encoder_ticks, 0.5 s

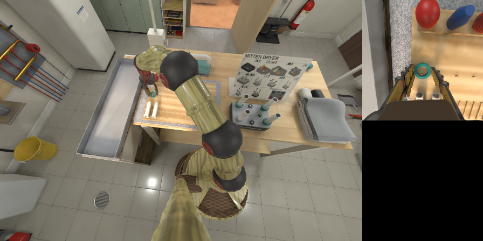R joints -40 34 23 70 0 52 37, 566 446 32, 0 0 -100, 5 -100 0, 48. Torso joints 216. Base. Camera 36 201 796, 38 2 -92, 6 -100 0
1596,2436,2311,2847,2047,2642,2469,48,216,0,0,2048

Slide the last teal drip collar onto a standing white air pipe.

1614,2356,2316,2907,2047,2657,2451,39,216,0,0,2048
